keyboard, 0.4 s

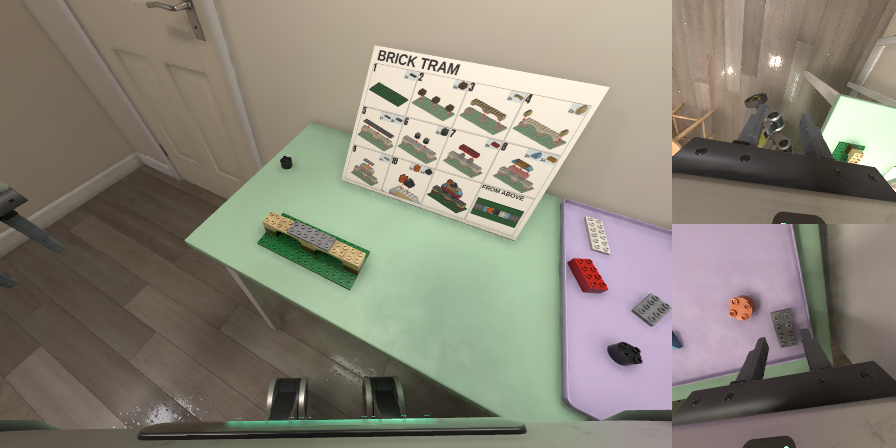R 721 407 -126, 0 100 0, 86 0 -51, 46. L -402 289 160, 0 100 0, 47 0 88, 46. Base. Head -1 53. Camera 460, 0 80 61, 100 0 0

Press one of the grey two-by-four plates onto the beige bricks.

R> d1 f29 s1
